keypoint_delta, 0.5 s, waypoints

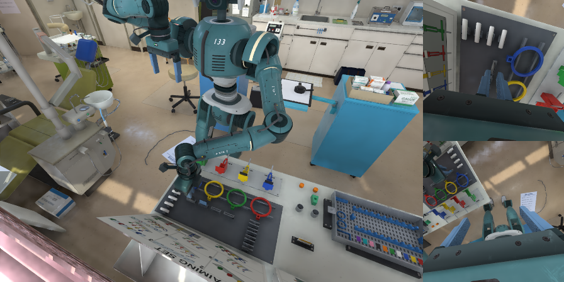R -164 305 680, 0 100 0, -78 0 63, 110. L -82 645 398, 0 100 0, 40 0 92, 14. Base. Camera 1533, 0 69 73, 100 0 0

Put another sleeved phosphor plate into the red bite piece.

R500500500 L499522500500500501500500501 B500500500
